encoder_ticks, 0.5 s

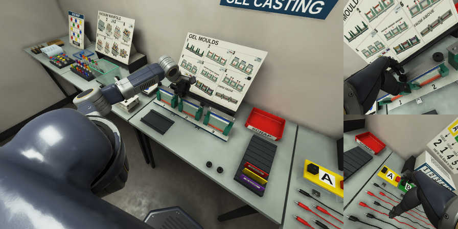R joints 80 66 -63 111 62 -87 17, 452 -359 203, 0 0 -100, 100 0 0, 96, tips 15 -12 123, 21 106 124, 4 106 125, -13 107 122, -28 104 102. L joints 61 73 -78 83 57 -65 23, 590 345 132, 0 0 -100, -100 -4 0, 30, tips 15 -24 124, 24 -69 125, 6 -69 125, -10 -40 66, -22 -40 59. Torso joints 558. Base. Head 37 49. Camera 96 47 617, 52 40 -75, 60 -80 0
2962,2797,1329,3313,2750,1058,2243,96,15,-12,123,21,106,124,4,106,125,-13,107,122,-28,104,102,2742,2873,1161,2997,2695,1309,2310,30,15,-24,124,24,-69,125,6,-69,125,-10,-40,66,-22,-40,59,558,0,0,2048,2470,2602

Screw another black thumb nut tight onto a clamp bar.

2962,2797,1329,3313,2750,1058,2243,96,15,-12,123,21,106,124,4,106,125,-13,107,122,-28,104,102,2724,2871,1159,3009,2629,1273,2430,19,15,-27,124,24,-61,125,6,-60,125,-10,-40,66,-21,-39,58,558,0,0,2048,2470,2602
